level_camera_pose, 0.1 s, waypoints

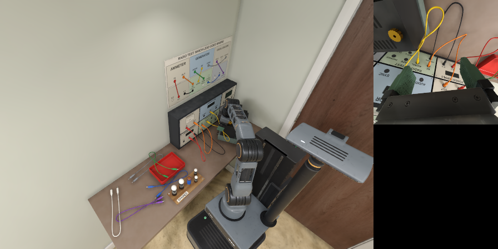R 238 806 882, -14 97 22, -30 17 -94, 94. Base. Camera 1039, 1 68 73, 100 -1 0
R559701471486597522470517406094 B500500500

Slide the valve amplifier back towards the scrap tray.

R560701471486597522469517407094 B478500498
